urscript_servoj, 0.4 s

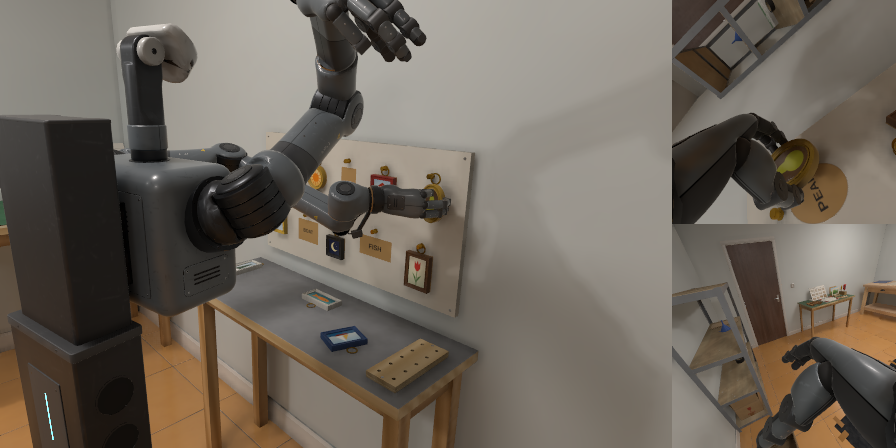R joints 114 21 33 114 -116 -93 17, 88 -460 662, 45 -54 -71, -78 -63 -1, 96, tips 17 -10 123, 29 104 124, 6 104 124, -13 40 66. L joints 95 12 -92 80 -17 -41 30, 577 -327 367, 98 -19 0, 19 98 -1, 58, tips 17 -9 124, 27 -84 125, 6 -83 125, -13 -42 57. Torso joints 587. Base. Camera -431 -726 596, 80 54 -26, 56 -83 2
servoj([1.9955, 0.3669, 0.5748, 1.9826, -2.0257, -1.6153, 0.3026]) # right
rq_move(0) # right
set_thumb([0.017, -0.010, 0.123]) # right
set_index([0.029, 0.104, 0.124]) # right
set_middle([0.006, 0.104, 0.124]) # right
set_ring([-0.013, 0.040, 0.066]) # right
servoj([1.6595, 0.2011, -1.6099, 1.3950, -0.2942, -0.7173, 0.5267]) # left
rq_move(101) # left
set_thumb([0.017, -0.009, 0.124]) # left
set_index([0.027, -0.084, 0.125]) # left
set_middle([0.006, -0.083, 0.125]) # left
set_ring([-0.013, -0.042, 0.057]) # left
set_torso([0.587])
set_base([0.000, 0.000, 0.0000])

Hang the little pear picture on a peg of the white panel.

servoj([1.9960, 0.3677, 0.5757, 1.9826, -2.0252, -1.6146, 0.3022]) # right
set_thumb([0.017, -0.011, 0.123]) # right
set_middle([0.006, 0.105, 0.124]) # right
servoj([1.6381, 0.2827, -1.6002, 1.4508, -0.3023, -0.6766, 0.5290]) # left
rq_move(140) # left
set_thumb([0.019, -0.034, 0.121]) # left
set_index([0.026, -0.071, 0.124]) # left
set_middle([0.006, -0.071, 0.122]) # left
set_ring([-0.013, -0.041, 0.058]) # left
set_base([0.000, 0.000, 0.0002])
